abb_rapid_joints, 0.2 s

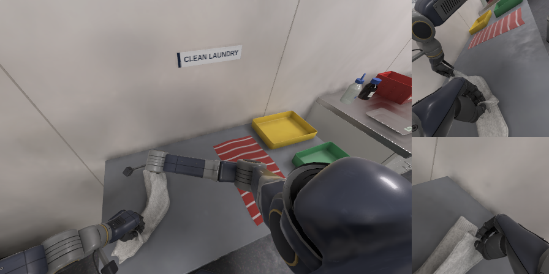R joints 24 47 -77 77 13 -70 61, 585 -90 64, 2 -1 -100, 99 -15 2, 0, tips 16 43 123, 21 58 125, 4 56 125, -12 52 122, -28 54 110. L joints 42 83 -130 107 -134 18 -151, 380 65 64, 1 -2 -100, -44 90 -2, 0, tips 16 -43 122, 21 -58 125, 4 -56 125, -12 -53 122, -27 -54 109. Torso joints 640. Base. Head -32 44. Camera 103 -43 705, 60 -38 -70, -53 -85 0
T_ROB_R: MoveAbsJ [24.1,47.4,-76.8,76.6,12.8,-70.0,61.4], vmax, fine, tool0;
T_ROB_R: g_MoveTo 0.0;
T_ROB_R: Set_thumb [16.2,42.5,122.6];
T_ROB_R: Set_index [20.9,58.0,125.4];
T_ROB_R: Set_middle [4.5,55.7,124.8];
T_ROB_R: Set_ring [-12.1,52.4,121.7];
T_ROB_R: Set_little [-27.7,54.2,109.6];
T_ROB_L: MoveAbsJ [42.4,83.0,-130.4,107.2,-133.8,17.9,-151.2], vmax, fine, tool0;
T_ROB_L: g_MoveTo 0.0;
T_ROB_L: Set_thumb [15.7,-43.0,122.4];
T_ROB_L: Set_index [20.7,-58.0,125.2];
T_ROB_L: Set_middle [3.8,-55.7,124.6];
T_ROB_L: Set_ring [-12.2,-52.6,121.6];
T_ROB_L: Set_little [-27.3,-53.8,109.5];
Set_torso [640.1];
Set_base [0.0,0.0,0.0];
Set_head [-32.2,44.4];

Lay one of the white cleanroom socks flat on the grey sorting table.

T_ROB_R: MoveAbsJ [19.8,47.2,-75.8,70.8,12.3,-66.8,62.9], vmax, fine, tool0;
T_ROB_R: Set_thumb [16.4,52.7,118.5];
T_ROB_R: Set_index [20.4,49.4,122.4];
T_ROB_R: Set_middle [3.9,52.9,123.9];
T_ROB_R: Set_little [-27.6,54.2,109.6];
T_ROB_L: MoveAbsJ [41.3,83.2,-134.0,103.3,-132.2,13.7,-152.7], vmax, fine, tool0;
T_ROB_L: Set_thumb [17.0,-52.4,118.8];
T_ROB_L: Set_index [20.7,-50.6,122.8];
T_ROB_L: Set_middle [4.1,-53.4,123.4];
T_ROB_L: Set_ring [-12.2,-53.4,121.6];
T_ROB_L: Set_little [-27.2,-53.8,109.5];
Set_base [0.0,0.2,0.0];
